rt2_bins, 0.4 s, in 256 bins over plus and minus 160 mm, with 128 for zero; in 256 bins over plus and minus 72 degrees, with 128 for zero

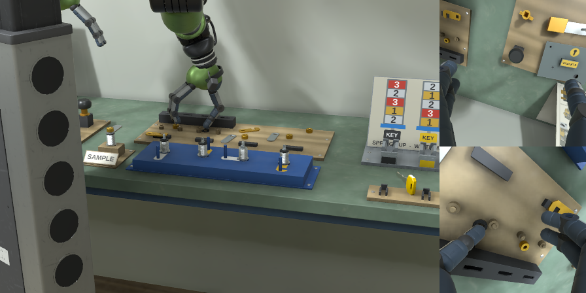R 389 37 31, -29 15 -95, -84 43 32, 66, tips 0 -42 142, 12 41 142, -12 41 142. L 244 297 215, 8 -12 -99, -57 81 -15, 126, tips 0 75 145, 12 -74 147, -12 -74 147. Base. Camera -737 -1037 552, 70 62 -35, 65 -76 -1

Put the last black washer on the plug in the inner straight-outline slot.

0 126 129 127 128 128 128 121 128 128 128 128 128 128 128 128 128 128 128 128 128 128 128 0 128 128 128 128 128 128 128 128 128 128 128 128
